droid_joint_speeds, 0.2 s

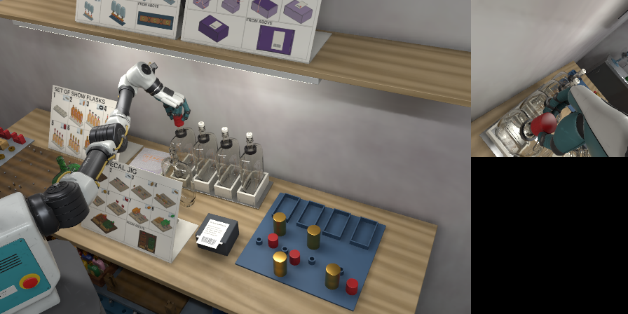R joints 75 38 23 -27 -101 88, 436 -691 309, 0 0 -100, -63 -77 0, 30, tips 14 23 125, 23 68 125, 6 68 126, -10 43 56, -22 42 51. Torso joints 381. Base. Camera -962 -173 1328, 67 -36 -65, -53 -85 -8

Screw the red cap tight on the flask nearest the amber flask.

[0.00, 0.00, 0.01, 0.00, 0.01, -0.04, 0.63, -0.001, -0.021, 0.001, 0.000, 0.018, 0.001, 0.004, 0.023, 0.002, 0.000, 0.000, 0.000, 0.000, 0.000, 0.000, 0.000, 0.000, 0.000, 0.00]
